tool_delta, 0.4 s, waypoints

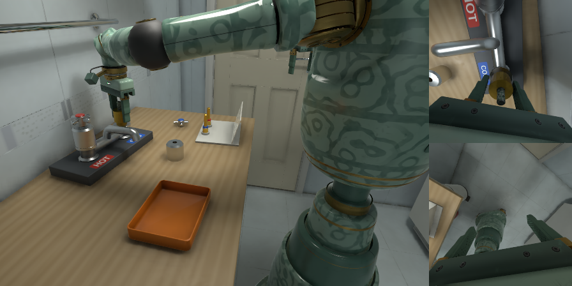R 361 205 1094, 0 100 0, 81 0 58, 110. L -284 306 773, 0 100 0, -77 0 64, 50. Base. Camera 409, 2 45 89, 100 -3 0

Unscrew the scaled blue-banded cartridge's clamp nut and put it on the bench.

R500500500 L500500500500500554500 B500500500
